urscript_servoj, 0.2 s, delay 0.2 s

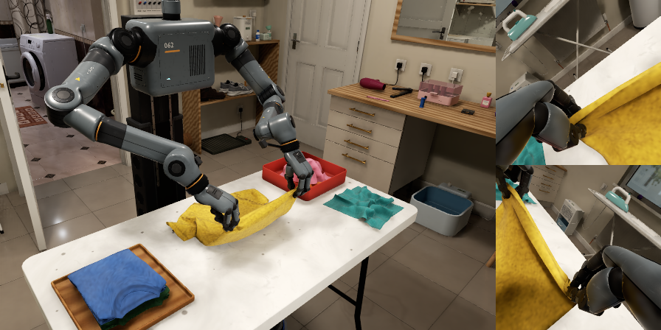R joints 32 62 -58 101 54 -31 24, 588 -201 131, -1 15 -99, 88 47 6, 0, tips 18 44 121, 24 58 124, 6 53 123, -14 43 56. L joints 30 31 -51 95 16 -71 58, 591 89 131, -9 0 -100, -100 0 9, 0, tips 18 -44 121, 25 -59 124, 6 -54 123, -14 -43 56. Torso joints 739. Base. Camera 1250 -775 735, -64 63 -43, 69 73 4
servoj([0.5544, 1.0782, -1.0073, 1.7563, 0.9387, -0.5388, 0.4228]) # right
rq_move(255) # right
set_thumb([0.018, 0.044, 0.121]) # right
set_index([0.024, 0.058, 0.124]) # right
set_middle([0.006, 0.053, 0.123]) # right
set_ring([-0.014, 0.043, 0.056]) # right
servoj([0.5273, 0.5333, -0.8827, 1.6514, 0.2826, -1.2466, 1.0080]) # left
rq_move(255) # left
set_thumb([0.018, -0.044, 0.121]) # left
set_index([0.025, -0.059, 0.124]) # left
set_middle([0.006, -0.054, 0.123]) # left
set_ring([-0.014, -0.043, 0.056]) # left
set_torso([0.739])
set_base([0.000, 0.000, 0.0000])

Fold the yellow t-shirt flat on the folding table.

servoj([0.5708, 1.1066, -1.0077, 1.7880, 0.9523, -0.5523, 0.4374]) # right
set_thumb([0.019, 0.055, 0.116]) # right
set_index([0.023, 0.048, 0.120]) # right
set_middle([0.006, 0.047, 0.120]) # right
set_ring([-0.013, 0.043, 0.056]) # right
servoj([0.5363, 0.5424, -0.8705, 1.6815, 0.2978, -1.2779, 1.0036]) # left
set_thumb([0.019, -0.056, 0.116]) # left
set_index([0.024, -0.048, 0.121]) # left
set_middle([0.006, -0.049, 0.120]) # left
set_ring([-0.013, -0.043, 0.056]) # left
set_torso([0.727])
